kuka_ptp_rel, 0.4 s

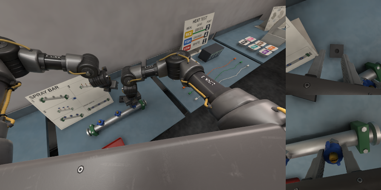R joints 78 -3 -105 85 -75 -10 155, 449 14 103, 0 0 -100, 40 -92 0, 35. L joints 95 23 -115 110 -58 -28 -21, 557 138 197, 42 -10 -90, -24 -97 0, 34. Torso joints 932. Base. Head -8 57. Camera 119 -10 735, 54 -8 -84, -14 -99 0

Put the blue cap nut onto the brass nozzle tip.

R: PTP_REL {A1 0.03, A2 -0.11, A3 -0.03, A4 -0.12, A5 -0.13, A6 0.07, A7 0.02}
R: GRIP(57.9)
L: PTP_REL {A1 0.03, A2 -0.02, A3 0.00, A4 0.12, A5 -0.07, A6 -0.07, A7 0.14}
